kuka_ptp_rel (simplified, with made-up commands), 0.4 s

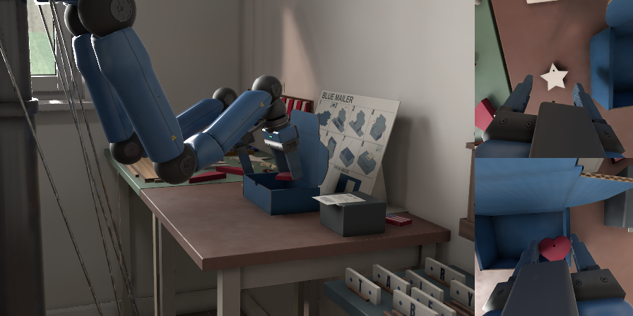R joints -22 20 105 -6 -108 13, 555 -44 105, 30 2 -95, 11 -99 1, 59. L joints 5 10 109 7 -102 -19, 540 232 57, 30 -9 -95, -28 -96 0, 76. Torso joints 612. Base. Camera -81 -1502 427, 32 93 -18, 95 -32 0

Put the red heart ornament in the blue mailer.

R: PTP_REL {A1 -5.83, A2 6.88, A3 -18.05, A4 -2.73, A5 9.95, A6 12.03}
R: GRIP(49.5)
L: PTP_REL {A1 -0.10, A2 -0.05, A3 0.17, A4 -0.07, A5 -0.07, A6 0.08}
